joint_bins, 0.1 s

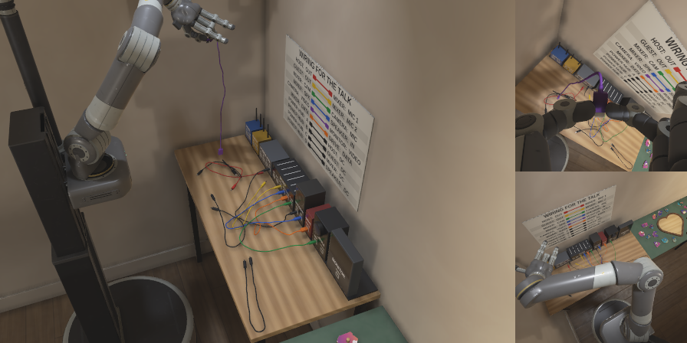R joints 30 36 105 97 140 -104 -21, 561 280 646, 62 -5 -78, 48 -76 43, 12, tips 0 -20 158, 30 107 171, 0 16 161, -30 101 174. Torso joints 924. Base. Camera 155 -1349 1382, 26 72 -64, 94 -35 -1

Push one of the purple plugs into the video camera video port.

127 125 130 124 127 125 126 0 128 128 128 128 128 128 128 128 128 128 128 128 129 128 128 128
